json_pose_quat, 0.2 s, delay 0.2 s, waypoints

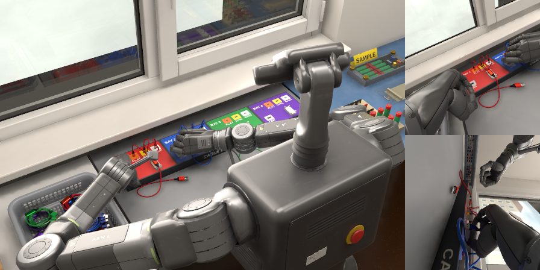R 579 -11 50, 85 21 -48, -7 96 28, 0, tips 16 37 103, 18 60 109, 7 45 63, -10 43 56, -22 42 51. L 497 169 67, 6 -35 -94, -99 12 -11, 0, tips 17 -40 106, 19 -52 108, 6 -44 68, -10 -42 61, -22 -41 55. Base. Camera -482 551 1160, 64 -39 -67, -52 -85 0
{"right": {"position": [0.579, -0.011, 0.050], "rotation": [0.488, 0.038, 0.860, 0.143], "gripper": 0.000, "thumb": [0.016, 0.037, 0.103], "index": [0.018, 0.060, 0.109], "middle": [0.007, 0.045, 0.063], "ring": [-0.010, 0.043, 0.056], "little": [-0.022, 0.042, 0.051]}, "left": {"position": [0.497, 0.169, 0.067], "rotation": [0.093, 0.644, -0.744, 0.152], "gripper": 0.000, "thumb": [0.017, -0.040, 0.106], "index": [0.019, -0.052, 0.108], "middle": [0.006, -0.044, 0.068], "ring": [-0.010, -0.042, 0.061], "little": [-0.022, -0.041, 0.055]}, "base": [0.000, 0.000, 0.000]}

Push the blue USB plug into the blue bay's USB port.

{"right": {"position": [0.579, -0.014, 0.046], "thumb": [0.020, 0.056, 0.093], "index": [0.023, 0.036, 0.091], "middle": [0.007, 0.044, 0.063], "ring": [-0.010, 0.041, 0.057], "little": [-0.021, 0.041, 0.051]}, "left": {"position": [0.497, 0.169, 0.068], "thumb": [0.018, -0.042, 0.106], "index": [0.019, -0.049, 0.106], "ring": [-0.011, -0.042, 0.061], "little": [-0.021, -0.041, 0.054]}}
